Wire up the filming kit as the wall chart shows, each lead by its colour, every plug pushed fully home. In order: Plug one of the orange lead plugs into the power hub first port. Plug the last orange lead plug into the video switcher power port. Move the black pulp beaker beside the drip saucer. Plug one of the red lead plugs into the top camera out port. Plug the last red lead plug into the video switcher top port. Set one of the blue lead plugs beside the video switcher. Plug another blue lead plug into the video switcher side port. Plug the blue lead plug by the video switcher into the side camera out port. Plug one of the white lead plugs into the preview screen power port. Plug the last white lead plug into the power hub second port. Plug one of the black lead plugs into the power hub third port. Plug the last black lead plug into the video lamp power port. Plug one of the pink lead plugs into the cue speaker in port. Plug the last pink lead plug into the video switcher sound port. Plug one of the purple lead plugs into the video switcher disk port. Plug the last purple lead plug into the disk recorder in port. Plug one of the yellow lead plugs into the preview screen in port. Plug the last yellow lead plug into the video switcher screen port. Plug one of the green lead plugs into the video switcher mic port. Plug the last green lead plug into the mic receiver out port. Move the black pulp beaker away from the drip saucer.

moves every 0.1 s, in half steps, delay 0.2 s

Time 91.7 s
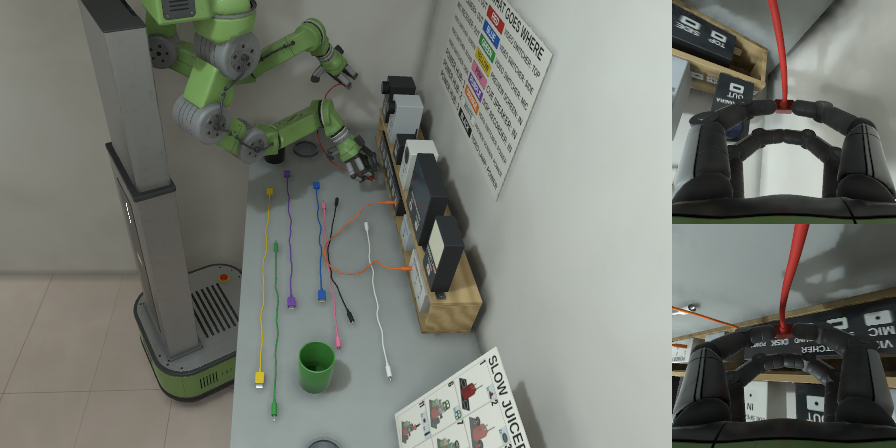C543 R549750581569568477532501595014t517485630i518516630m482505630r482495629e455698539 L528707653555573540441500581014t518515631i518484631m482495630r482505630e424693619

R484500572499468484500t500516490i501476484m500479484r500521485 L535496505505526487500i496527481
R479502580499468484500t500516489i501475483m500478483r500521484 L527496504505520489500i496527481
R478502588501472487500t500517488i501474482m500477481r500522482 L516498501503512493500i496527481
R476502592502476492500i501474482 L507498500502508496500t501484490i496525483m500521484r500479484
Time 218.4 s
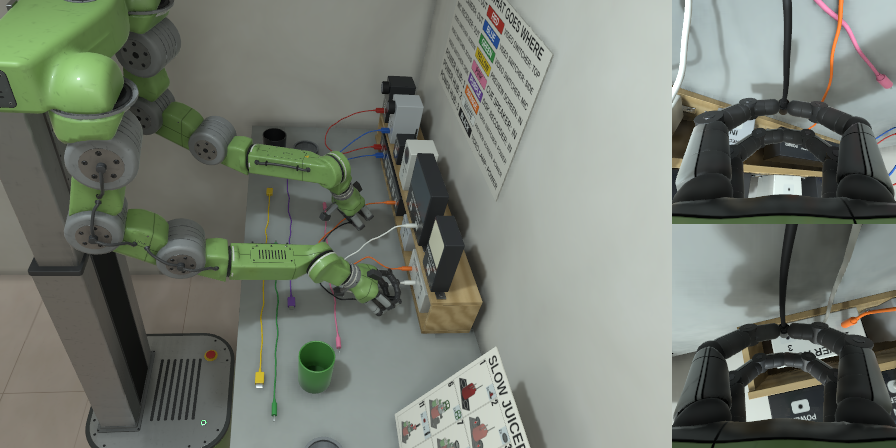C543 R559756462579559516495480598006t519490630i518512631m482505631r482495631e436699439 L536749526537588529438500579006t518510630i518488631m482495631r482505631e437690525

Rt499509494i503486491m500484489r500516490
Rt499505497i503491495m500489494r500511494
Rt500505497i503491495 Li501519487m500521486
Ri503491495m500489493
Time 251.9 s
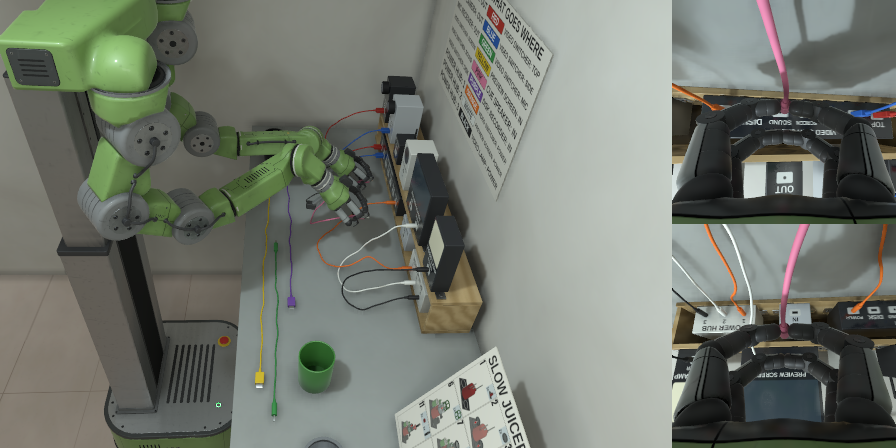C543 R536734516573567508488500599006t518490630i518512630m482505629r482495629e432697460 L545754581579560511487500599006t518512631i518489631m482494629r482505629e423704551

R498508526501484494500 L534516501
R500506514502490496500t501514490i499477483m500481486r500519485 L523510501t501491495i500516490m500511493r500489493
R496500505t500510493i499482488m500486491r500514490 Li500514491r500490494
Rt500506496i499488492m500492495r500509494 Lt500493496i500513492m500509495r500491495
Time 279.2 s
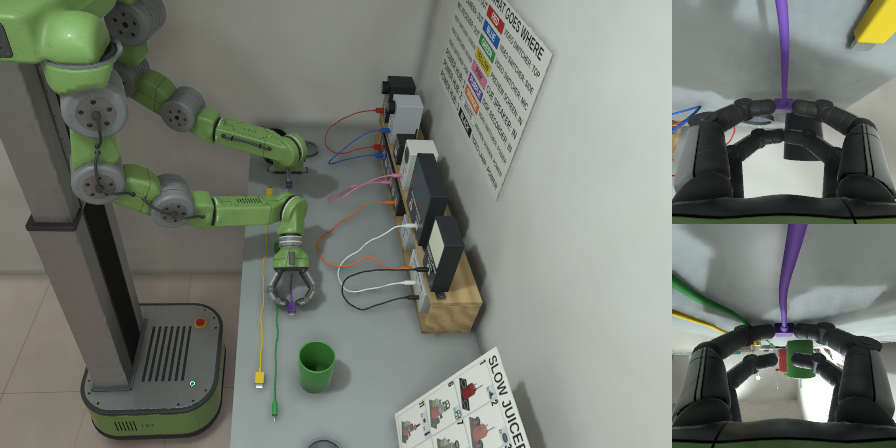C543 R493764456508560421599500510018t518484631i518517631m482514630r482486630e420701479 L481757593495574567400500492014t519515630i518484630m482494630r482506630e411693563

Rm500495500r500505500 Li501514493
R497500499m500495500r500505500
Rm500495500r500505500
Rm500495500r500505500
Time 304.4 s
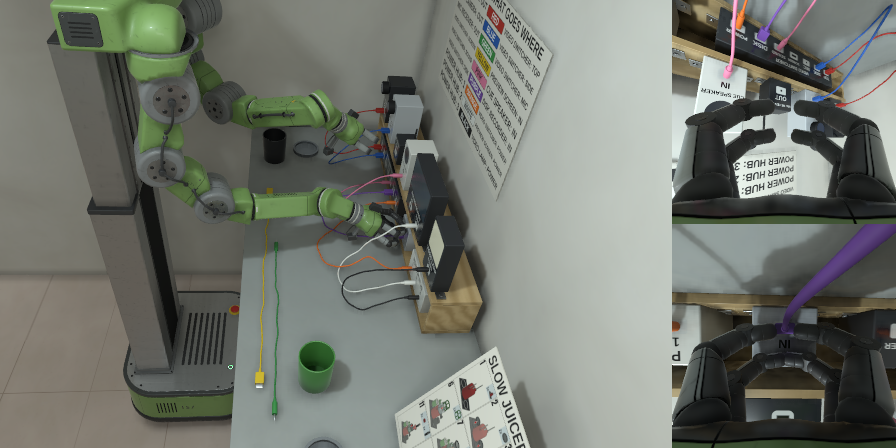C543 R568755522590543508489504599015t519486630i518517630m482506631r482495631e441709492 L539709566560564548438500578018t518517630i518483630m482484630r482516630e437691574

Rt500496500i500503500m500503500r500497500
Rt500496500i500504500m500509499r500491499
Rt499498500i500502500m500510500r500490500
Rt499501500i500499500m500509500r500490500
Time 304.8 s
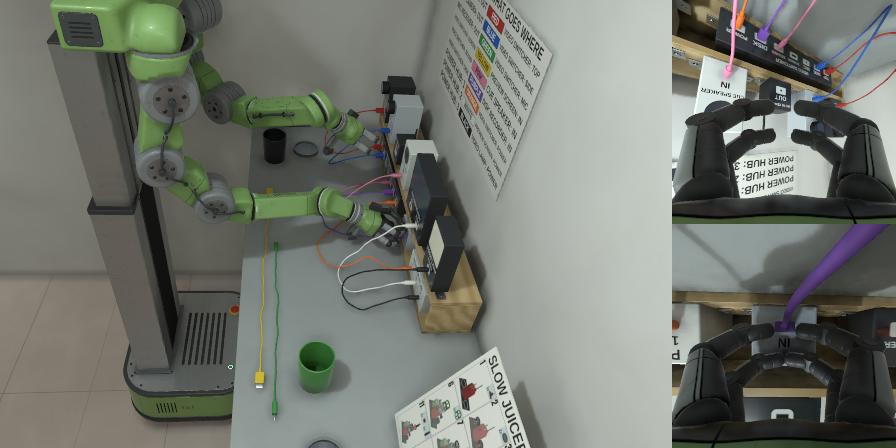C543 R568755522590543508489504599021t519483630i518520631m482508631r482493631e441709492 L539709566560564548438500578018t518517630i518483630m482484630r482516630e437691574

R497498499t500503500i500497500m500504500r500493500 Lt500503500i500498500m500497500r500503500
R490492500t500502500i500496500r500495500 L497502507498498501500t500504500i500496500m500495500r500505500
R478484500i500496500m500499500r500498500 L496506515497494502500
R458468499498502501500r500502500 L495510528496486505500
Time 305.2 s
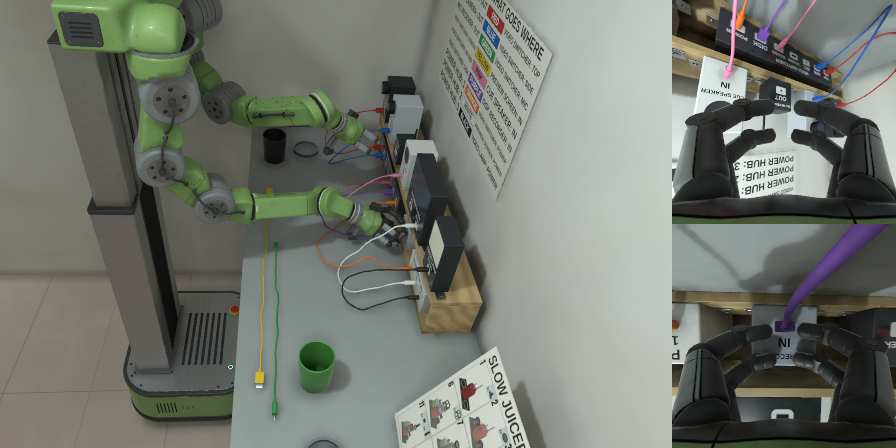C543 R568754522590543508489504599022t518482630i518521631m482518631r482482630e441709492 L539709566560564548438500578018t518517630i518483630m482483630r482517630e437691574

R444454500499506503500t500496500i500503500m500503500r500499500 L494516541495480506500
R440444507501512509500m500504500 L492520552493476507500
R446442513500520514500 L492524559491474508500
R467450515500526517500 L493524561491472508500
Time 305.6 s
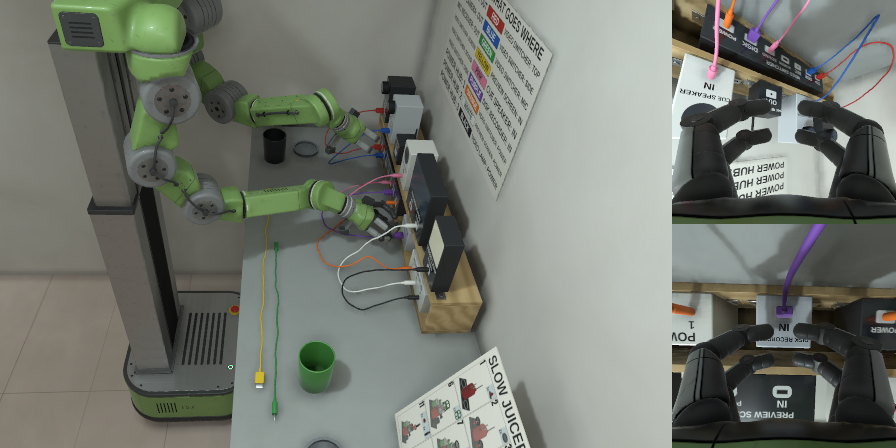C543 R560748521590544506491505599020t518482630i518518631m482517631r482481630e433708490 L538712572553568551431500572025t518521630i518479630m482479630r482521630e439691574

R483464511501530519500 L493524558490474507500
R489472498504532519500 L496520547492478506500
R485472481504532517500 L495514535493484505500
R478470464504532517500 L493508522497490502500
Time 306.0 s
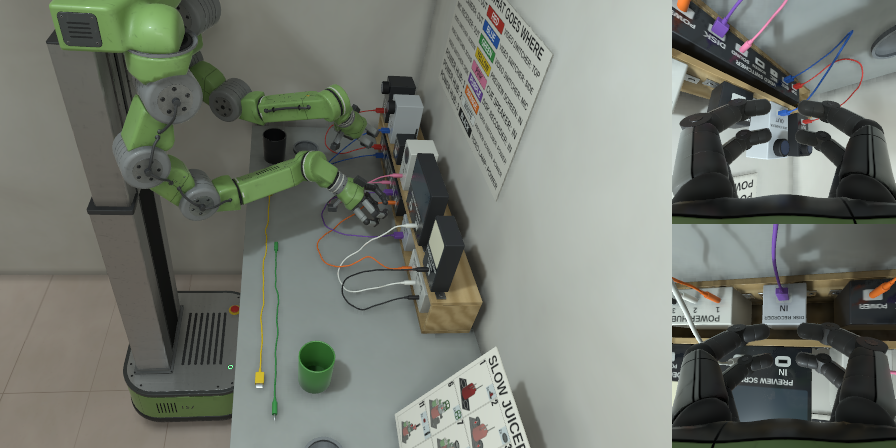C543 R552739523584554492508504600026t519479630i518521631m482521631r482479630e433705491 L536717584539574555418500557025t518521630i518479630m482479630r482521630e442690576

R473470450505534514500 L493502512498494501500
R470472438505534514500 L495500506
R470472431506534513500 L498500501500498500500
R474468426505536511500 L499500498
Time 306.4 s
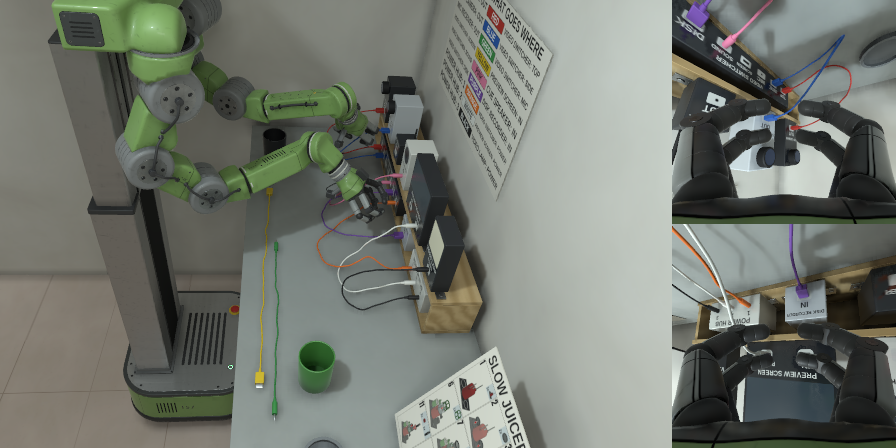C543 R548733516573563476530502595026t519479630i518521631m482521631r482479630e436702493 L535720590532577556413500550025t518521630i518479630m482479630r482521630e443689577

R477466424505536511500
R485460421507536510500
R491452419507536507500
R500446422506536505500
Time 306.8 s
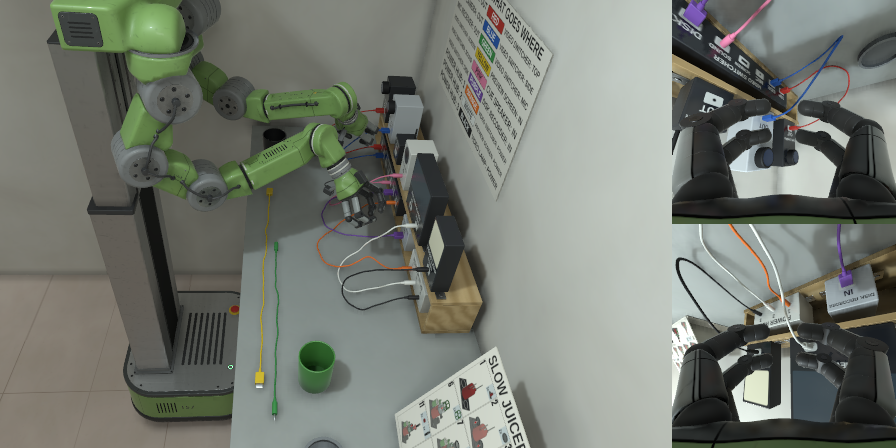C543 R543727501560570462552502586026t519479630i518521631m482521631r482479630e437699492 L535720590532577556413500549025t518521630i518479630m482479630r482521630e444689577

R506444428505532507500
R510448440503526505500
R513458455502520503500
R509470470501514502500
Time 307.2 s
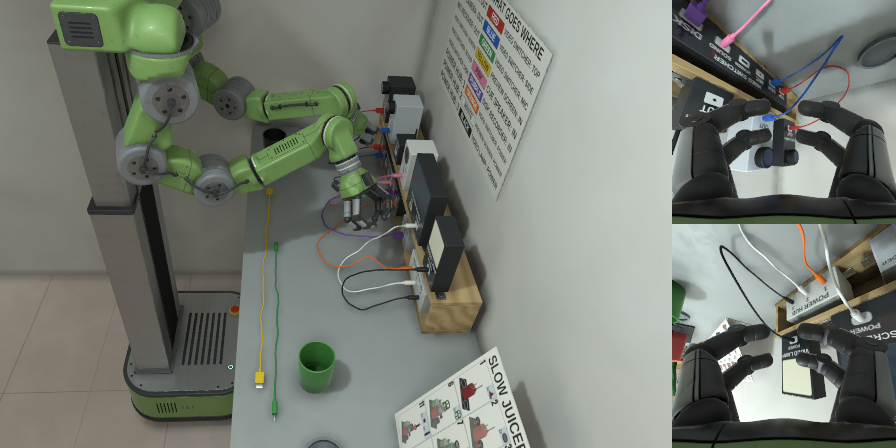C543 R542717485546575453571501571026t519479630i518521631m482521631r482479630e443694492 L535720590532577556413500549025t518521630i518479630m482479630r482521630e443689577

R505480482500508500500
R500490493500504500500
hold
R497498499
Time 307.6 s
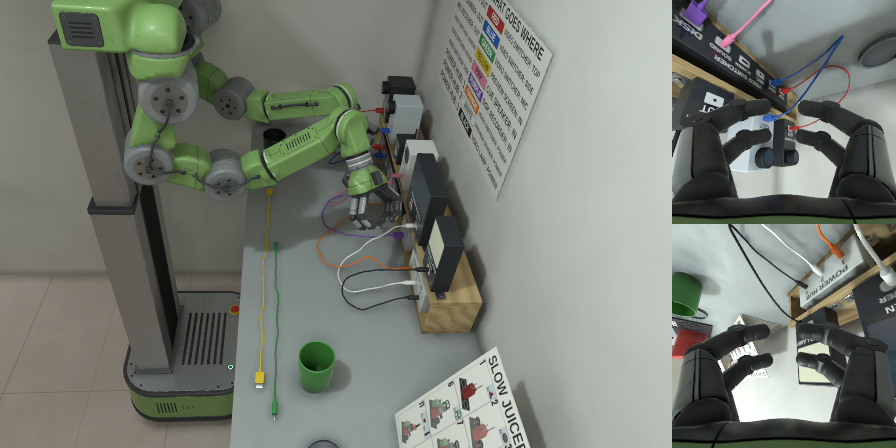C543 R544710477540577450578501563026t519479630i518521631m482521631r482479630e449691492 L536720590532577556413500549025t518521630i518479630m482479630r482521630e443689577

hold
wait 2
B498498500
B490494500
B478487500
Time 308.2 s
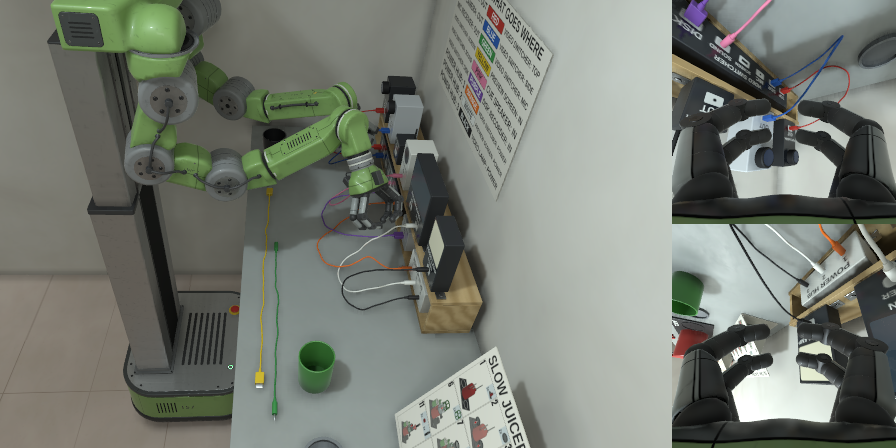C543 R544710477540577449578501562026t519479630i518521631m482521631r482479630e450691492 L535720590532577556413500549025t518521630i518479630m482479630r482521630e443689577

B466479500
B457473500
B450469499
B446467499
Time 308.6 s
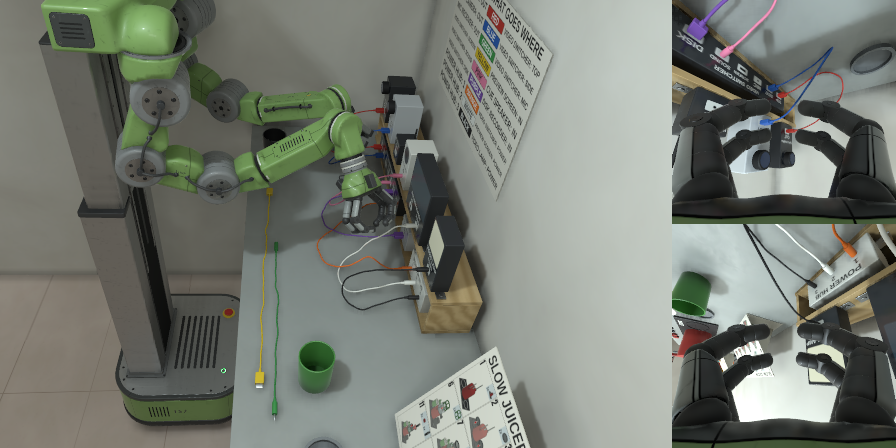C543 R538710473539576449578501562026t519479630i518521631m482521631r482479630e441691486 L529721586531577556413500549025t518521630i518479630m482479630r482521630e435689572

B446467500
R505502504500500500500 B448468500
B453471500
R503500505 B460475500
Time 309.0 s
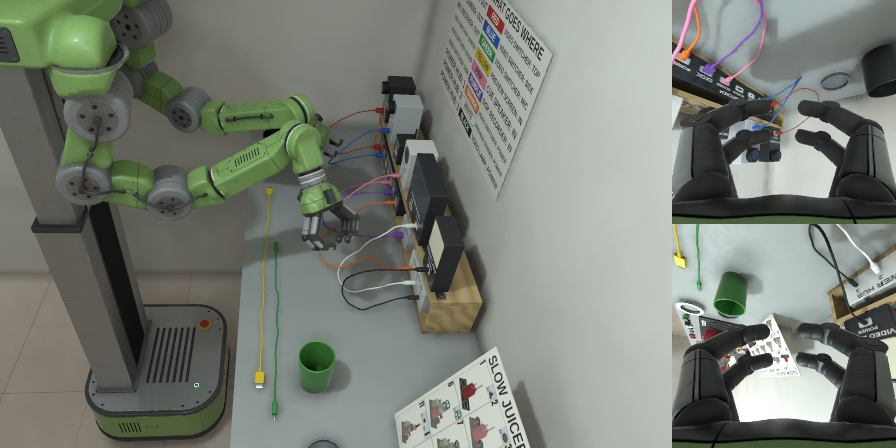C543 R514710455540577449578500562026t519479630i518521631m482521631r482479630e420691471 L506720568532576556413500549025t518521630i518479630m482479630r482521630e414689556

B469481500
B480488499
B491495499
hold
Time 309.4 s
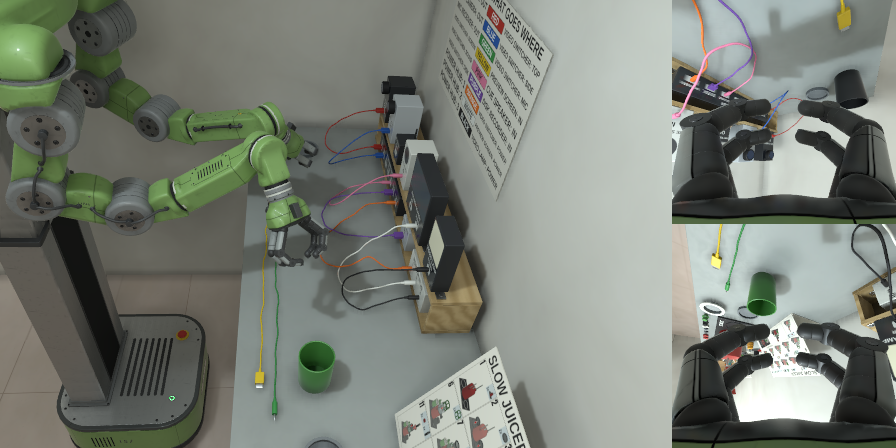C543 R498710443540577450578500562026t519479630i518521631m482521631r482479630e404691459 L489720556532576556413500549025t518521630i518479630m482479630r482521630e398689544

hold
hold
hold
hold
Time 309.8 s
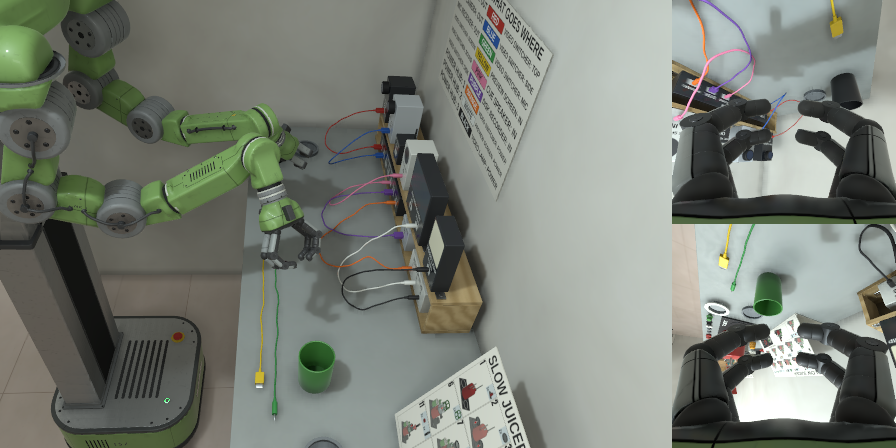C543 R497710442540577449578501562026t519479630i518521631m482521631r482479630e402691458 L488720555532577556413500550025t518521630i518479630m482479630r482521630e396689543

hold
hold
hold
hold
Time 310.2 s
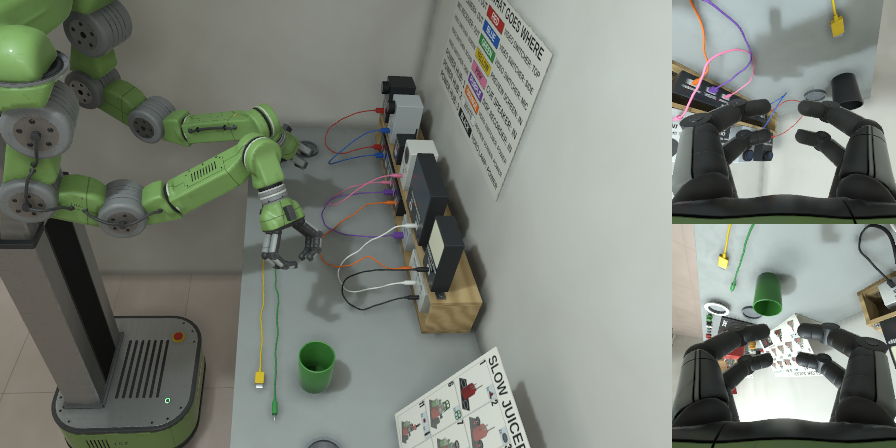C543 R496710442540577449578500562026t519479630i518521631m482521631r482479630e402691458 L488720555532576556413500550025t518521630i518479630m482479630r482521630e396689543

hold
R493506493501504502500
R486516483504510502500
R478532471507518503500
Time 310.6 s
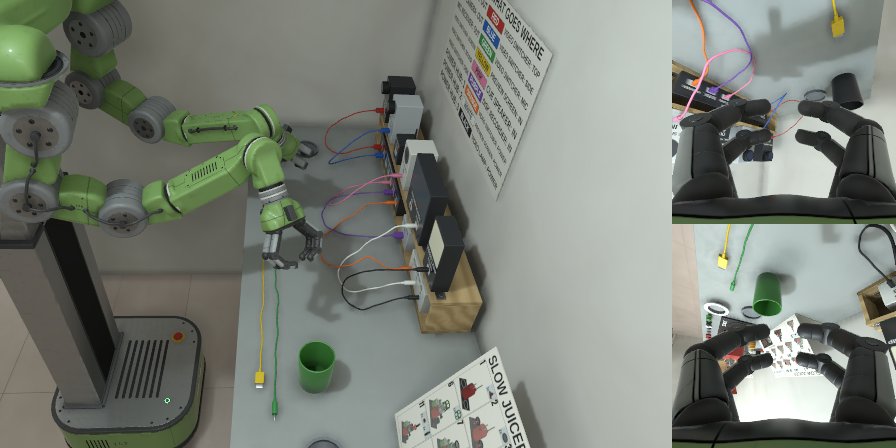C543 R497710442540577449578501562026t519479630i518521631m482521631r482479630e402691458 L488720555532577556413500550025t518521630i518479630m482479630r482521630e396689543

R472548459508524504500
R469560448512530507500
R467564445513534508500
R464566444513534505500
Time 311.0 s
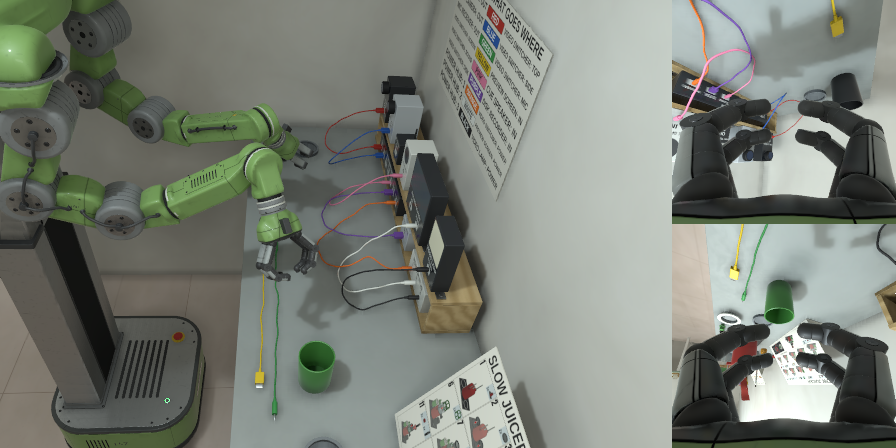C543 R493717436532580448585500552026t519479630i518521631m482521631r482479630e401692456 L488720555532577556413500550025t518521630i518479630m482479630r482521630e396689543

R462566444513534505500
R462564444512534504500
R464560447512532504500
R469552458513526501500
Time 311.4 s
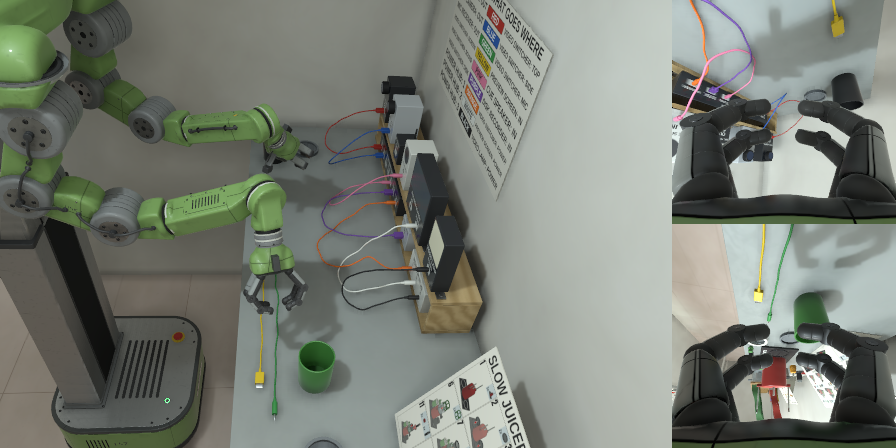C543 R484733423513586451596500527026t519479630i518521631m482521631r482479630e400693452 L488720555532577556413500550025t518521630i518479630m482479630r482521630e396689543

R475542466510522500500
R483528478506516501500
R491514487503508501500
R495504493502504499500
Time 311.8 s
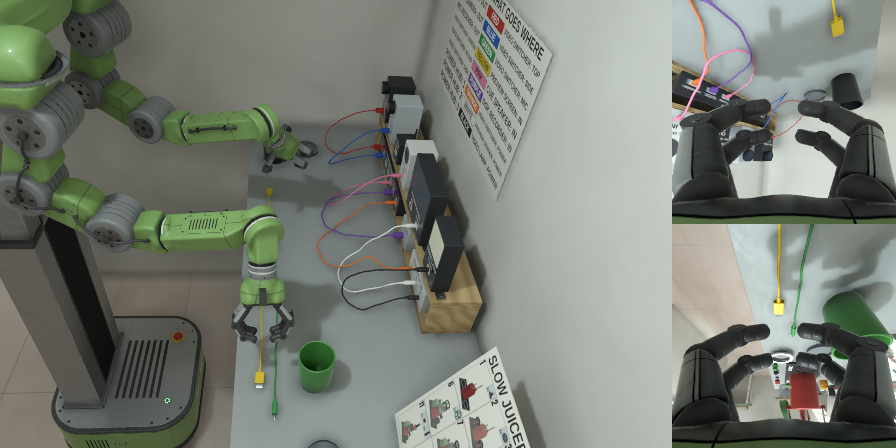C543 R479743415504590457600500510026t519479630i518521631m482521631r482479630e400694450 L488720555532577556413500550025t518521630i518479630m482479630r482521630e396689543

hold
hold
hold
hold
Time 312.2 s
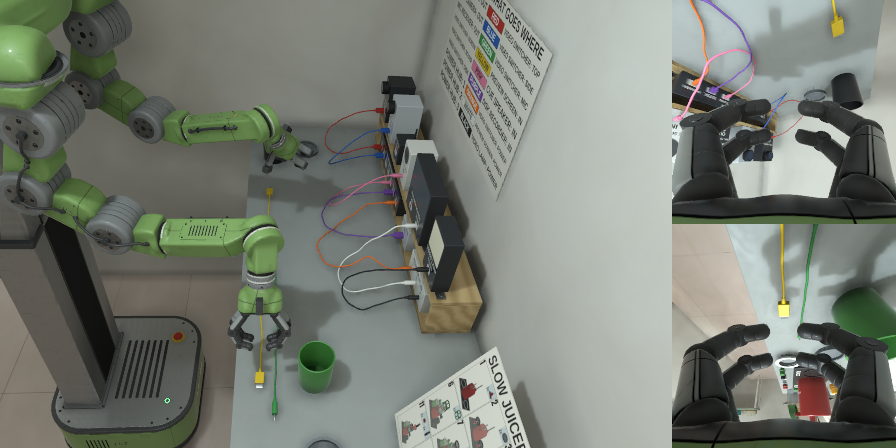C543 R478745413502591458600500505026t519479630i518521631m482521631r482479630e400695449 L488720555532577556413500550025t518521630i518479630m482479630r482521630e396689543

R499502498496500501500
R499508496490500500500
R499516491482500498500
R497522485474500498500
R498532482467500498500
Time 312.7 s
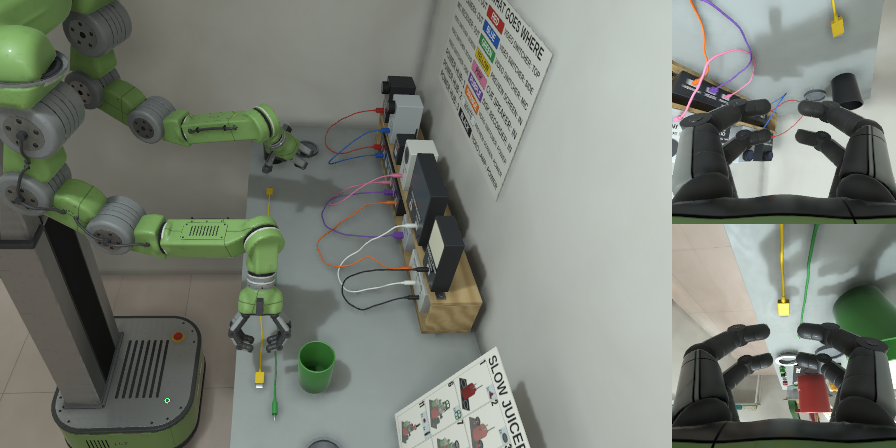C543 R478747412502589454600500505026t519479630i518521631m482521631r482479630e400695450 L488720555532577556413500550025t518521630i518479630m482479630r482521630e396689543

R498538482464500498500
R498542482464500498500
R499544484464500498500
R499546488472500498500
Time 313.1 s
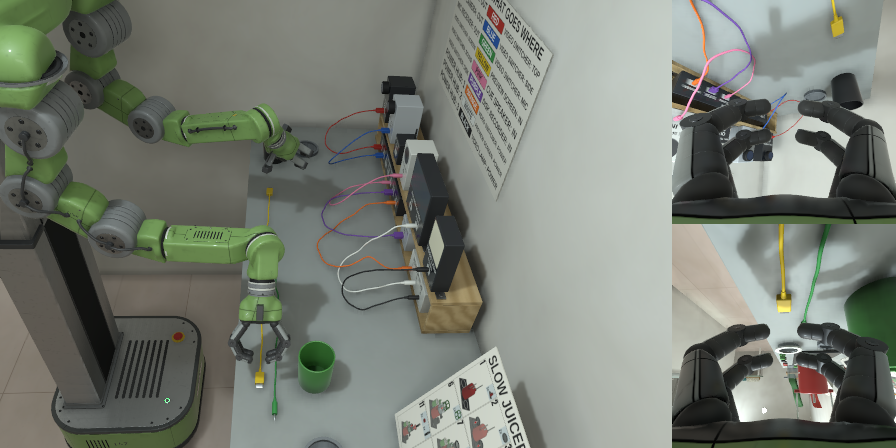C543 R478753408503576435600501504026t519479630i518521631m482521631r482479630e399699451 L488720555532577556413500550025t518521630i518479630m482479630r482521630e396689543

R500544493479498497500t500504500i500497500m500497500r500502500
R498532497486498497500t500507500i500495500m500495500r500505500
R497520499492500498500i500495500m500495500
Ri500495500m500495500r500505500
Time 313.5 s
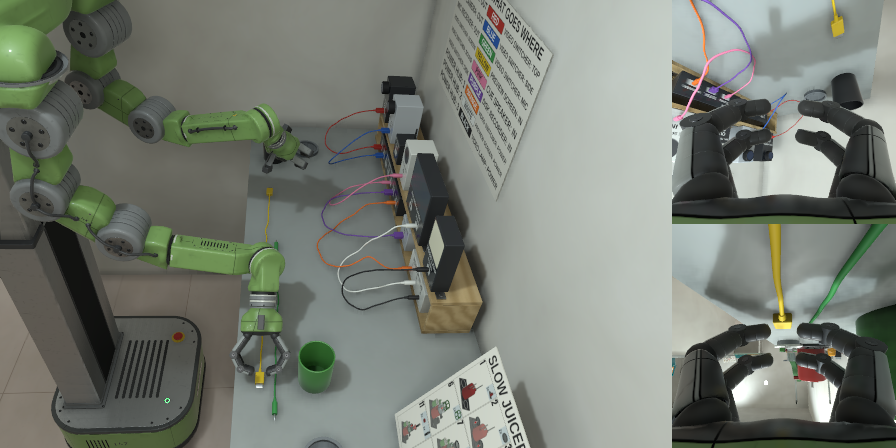C543 R478763405503562421600500505023t519481630i518520631m482520631r482480630e401703453 L488720555532577556413500550025t518521630i518479630m482479630r482521630e396689543

Rt500497500i500500499m500495500r500505500
R496500501m500495500
Ri500501500m500495500r500505501
Rm500495500r500505500
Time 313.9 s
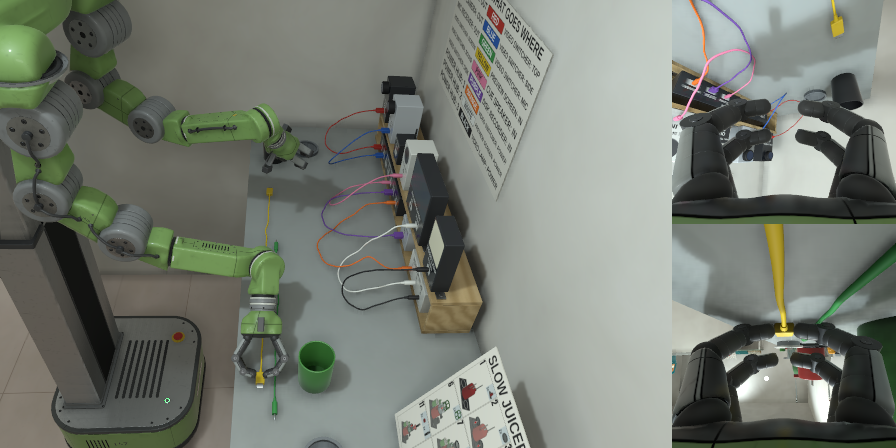C543 R478764405504560420600500504018t519483631i518518631m482514631r482486630e402704453 L488720555532577556413500550025t518521630i518479630m482479630r482521630e396689543

Rm500495500r500505500
Rm500495499r500505499
Rm500495500r500505500
Rm500495500r500505500
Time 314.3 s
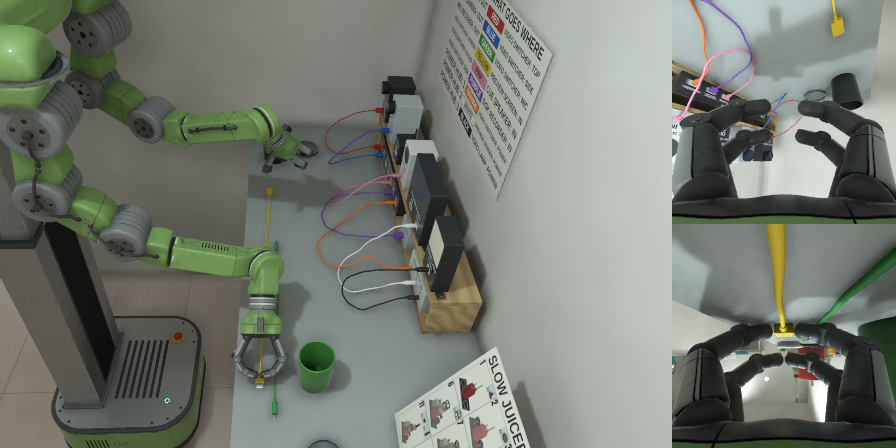C543 R478764405504560420600500504020t519482630i518518631m482507631r482492631e402704453 L488720555532577556413500550025t518521630i518479630m482479630r482521630e396689543

Rm500494500r500505500
Rm500494499r500506499
Rt500507498i500492497m500491494r500509494
Rt500511496i500486493m500486489r500515489
Rt500510496m500485489
Rt500509496
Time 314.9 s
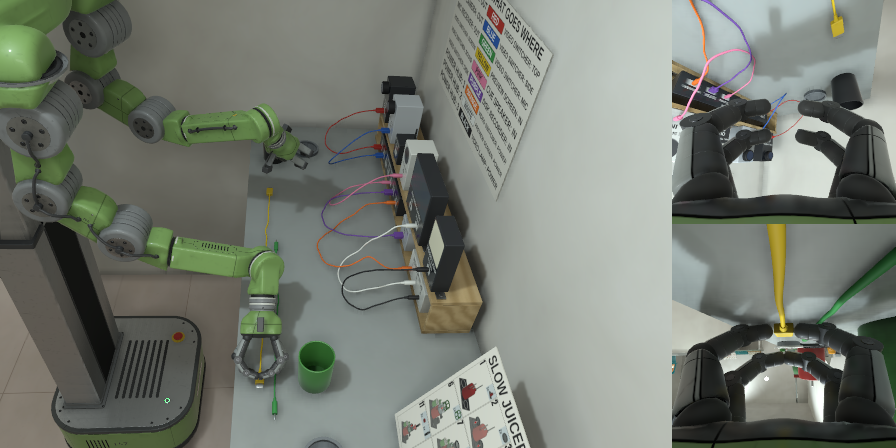C543 R478764405504560420600500504018t519483630i518517630m482505633r482494633e402704453 L488720555532577556413500550025t518521630i518479630m482479630r482521630e396689543

Ri500487494
Rm500485490r500515491
R498496501t500509495i500485493m500484489r500516490
R499486503t500510495i500485492m500483489 L494504502498496501500
R496476505503500501500i500484492m500483488r500517489 L489512505497492502500
R491470508506502501500i500484491m500482488 L481522511494484502500
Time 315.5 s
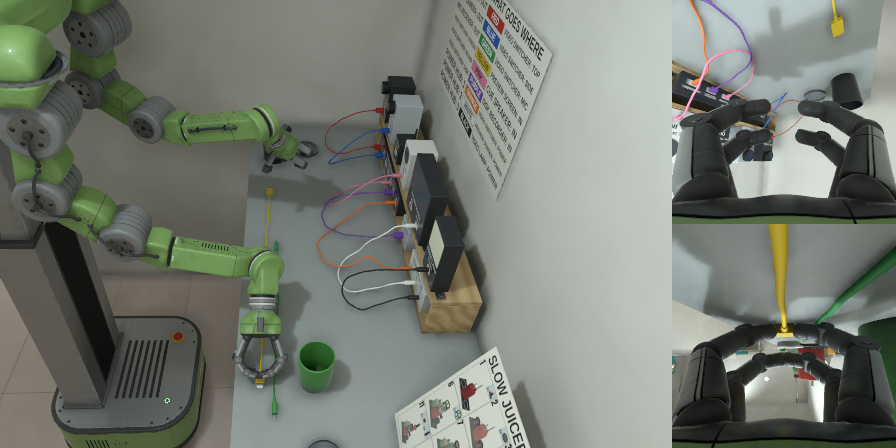C543 R478764405504560420600500504014t519486630i518516630m482505632r482495631e402704453 L488720555532577556413500550025t518521630i518479630m482479630r482521630e396689543

R486468512507504500500t500511494i500483491r500518488 L472532516491476504500
R491480516503502501500m500481487 L466540518487472506500
R501492519497498499500i500482490r500519487 L463546520486470505500
R507494517t500512493i500480489m500480485r500520486 L463548520485468503500
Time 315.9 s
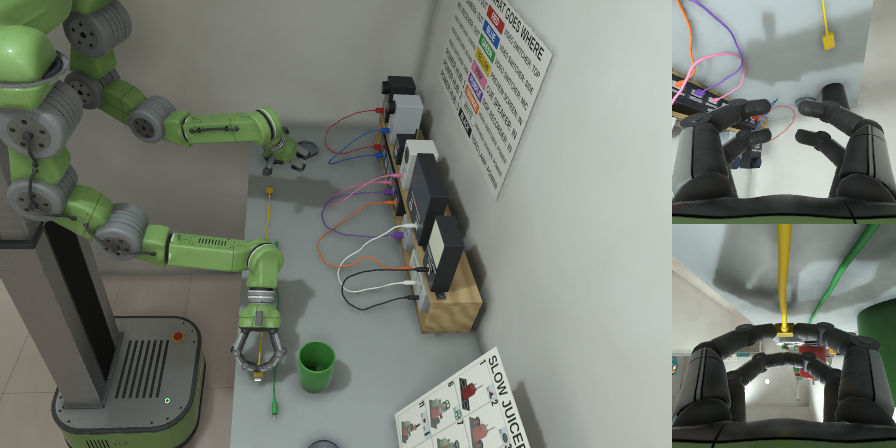C543 R477759406502563422600500503014t519486630i518517631m482505632r482495631e399703453 L484725557524580556408500540025t518521630i518479630m482479630r482521630e396689543

R508490512m500479485 L463548520485466503500
R503490505498500501500t500513492i500480488m500479484r500521485 L464546518485468503500
Ri500479488m500478484 L465542516485470503500
R497498499i500479487r500522484 L469536514488476501500
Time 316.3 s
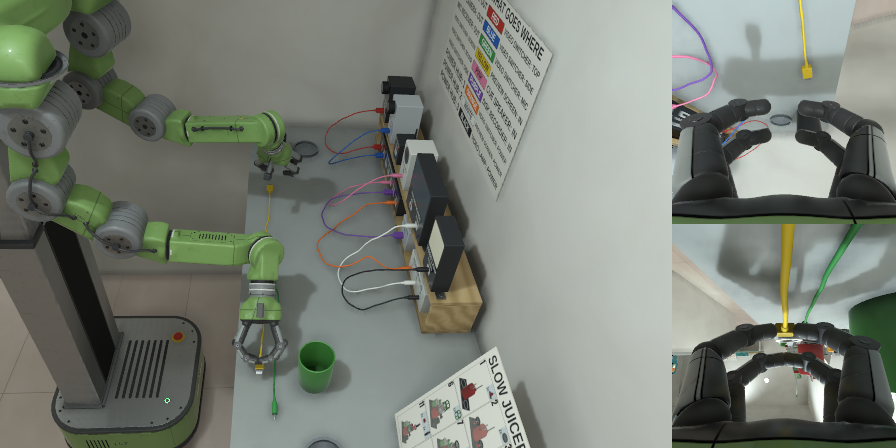C543 R478757410503562421600500504014t519486630i518517631m482505631r482495631e400702454 L477735561509586551401501517025t518521630i518479630m482479630r482521630e395689545

Ri500478487m500478483 L475528512491480501500
Rt499514491i500478486m500477482r500523483 L483520507493486500500
Ri500477486 L491510504496492501500
L495504503
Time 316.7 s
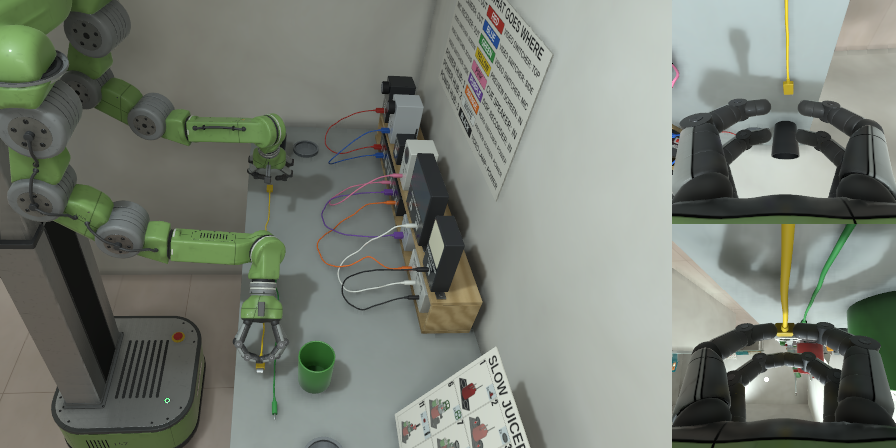C543 R478756410503561421600501504014t519486630i518517631m482505631r482495631e400702454 L470744564499590544400500499025t518521630i518479630m482479630r482521630e394690547

Rt501515491i500476485m500476481r500524482
hold
L497498499
Rt499516490i500475484m500475480r500525481
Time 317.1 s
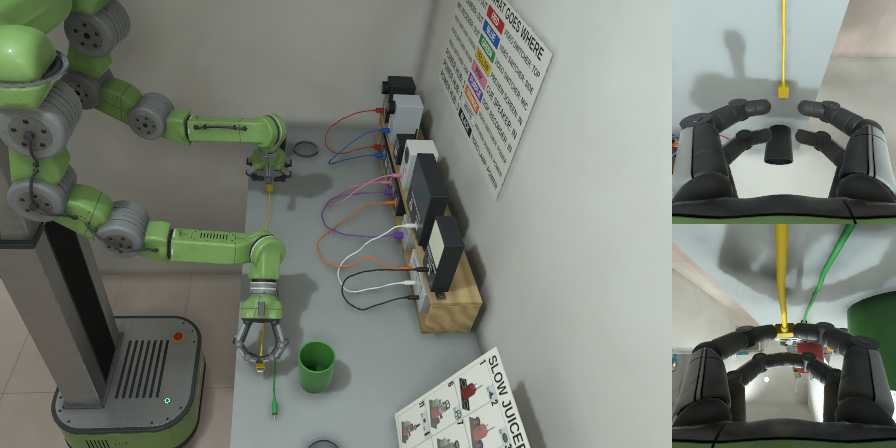C543 R478757410503561421600501504014t519486630i518517631m482505631r482495631e400702454 L469745565497591542400500495025t518521630i518479630m482479630r482521630e394690548

R498498501i500475483m500474479r500525480
Rt499516489i500474483
Ri500474482m500474478r500526479
hold
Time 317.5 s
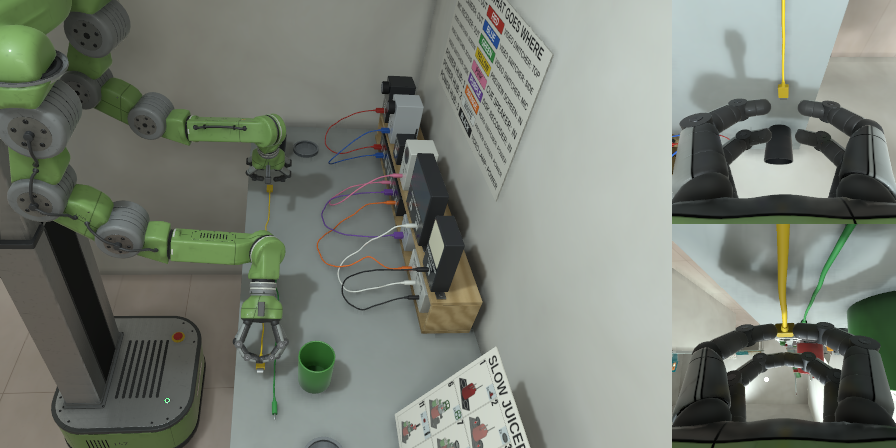C543 R478756410503561421600501504014t518486630i518517631m482505631r482495631e400702454 L469745564498591542400500495025t518521630i518479630m482479630r482521630e394690548

hold
L498502504502498499500
L497506507507498500500
L497514514514500500500
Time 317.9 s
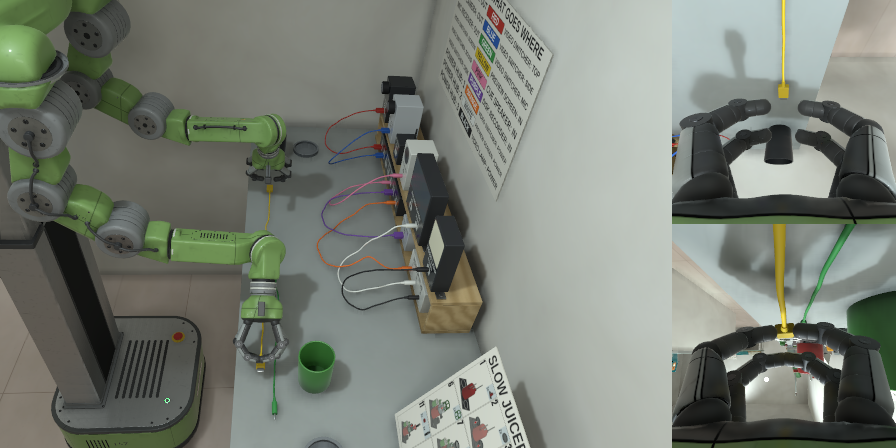C543 R478756410503561421600501504014t517486630i518517631m482505631r482495631e400702454 L469745564498591542400500495025t518521630i518479630m482479630r482521630e394690548

L497520521524500500500
L496530527530498501500
L497536531534496501500
L497544531536496502500
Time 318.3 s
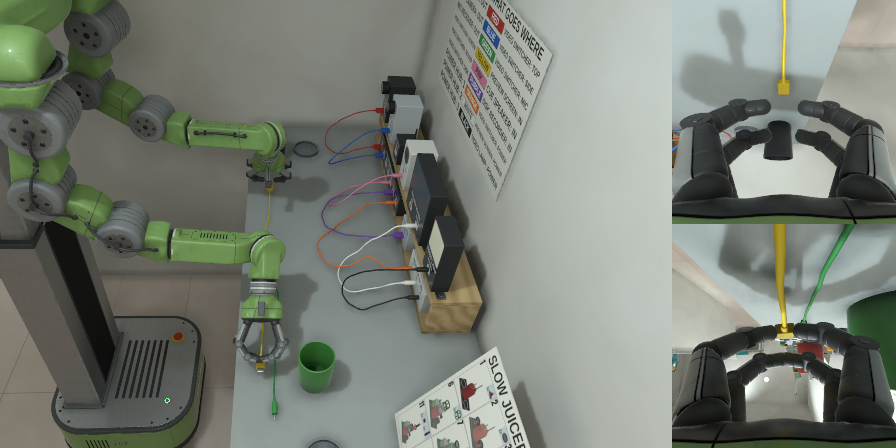C543 R478756410503561421600501504014t517486630i518517631m482505631r482495631e400702454 L469748568497586551400500494025t518521630i518479630m482479630r482521630e394692547

L498546528536498502500
L497546521530500501500
L497544514524500500500t500498500i500501500m500501500
L497536509516500499500t500494500i500505500m500505500r500496500
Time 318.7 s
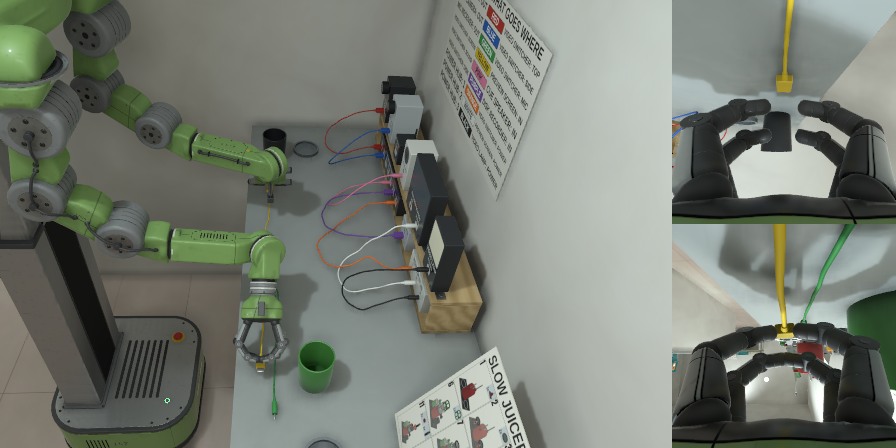C543 R478756410503561421600501504014t517486630i518517631m482505631r482495631e400702454 L469756575493570571400499491025t518521630i518479630m482479630r482521630e399696545

L498524504507500500500
Rt502517489i499474482 L497512502i500505500m500505500r500496500
Ri499474482 L497504499500502500500t500503500i500499500m500505500r500496500
Ri499474482 Lt500503500i500499500m500505500r500496500
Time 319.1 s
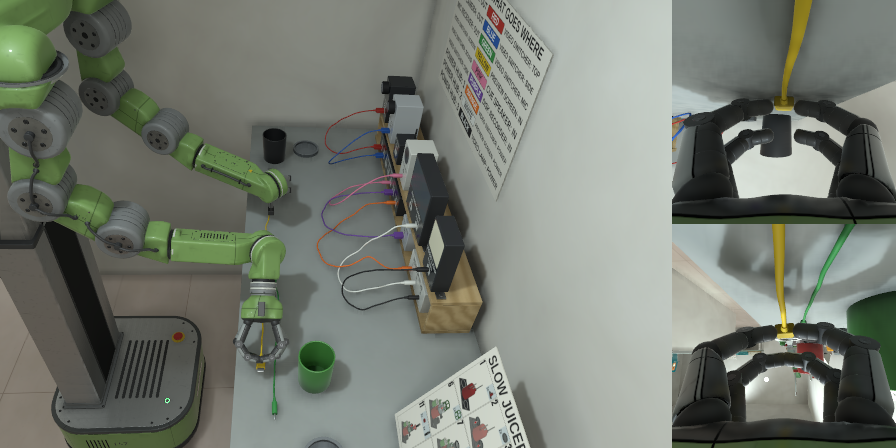C543 R478756410503561421600501504014t517486630i518517631m482505631r482495631e400702454 L469764577492560579400500491018t518516631i518482630m482482630r482518630e403698543

Rt499517489i499474482 Lm500505500r500496500
Ri499474482 Lm500505500r500496500
Ri499474482 Lm500505500r500496500
Ri499474482 Lm500505500r500496500
